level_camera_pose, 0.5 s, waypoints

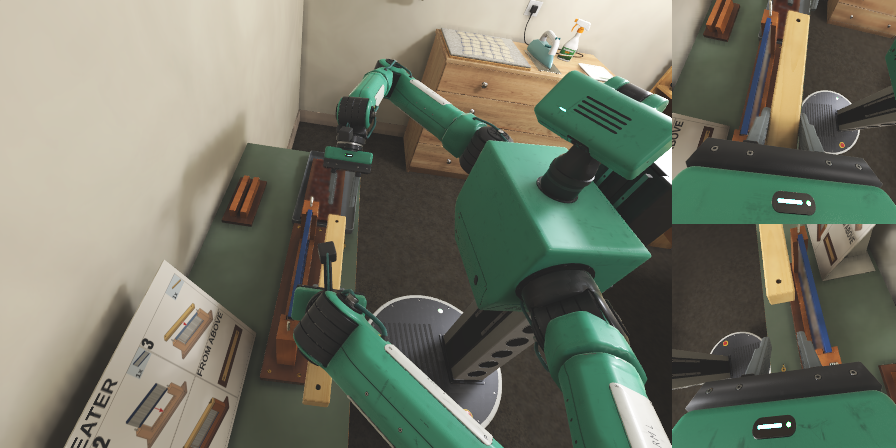R 84 564 585, -6 74 -67, -100 0 9, 39. L 55 555 326, 6 73 68, 100 0 -8, 40. Base. Camera 786, 9 74 67, 99 -12 0
R521641396494574433400500509039 L514639332506573568600500492040 B500500500

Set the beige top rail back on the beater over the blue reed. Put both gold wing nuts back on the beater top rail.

R533639414495575434400500509039 L501639361506573568600500492030
